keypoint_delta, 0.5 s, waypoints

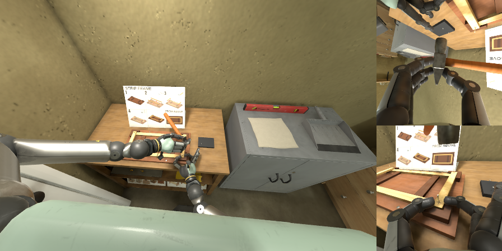R -36 719 336, -31 19 93, 95 0 31, 16, tips 0 -18 129, 23 103 129, 0 16 130, -23 103 129. L -27 562 349, 72 48 50, -60 8 80, 13, tips 0 13 144, 23 -19 146, 0 -18 145, -23 -31 147. Base. Head 5 52. Camera 765, 0 79 62, 100 0 0

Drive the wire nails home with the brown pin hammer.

R509495473496499498505499501t500500500i500500500m500500500r500500500 L500499500508499489492502510t500482491i500514495m500515495r500500500 B500500500
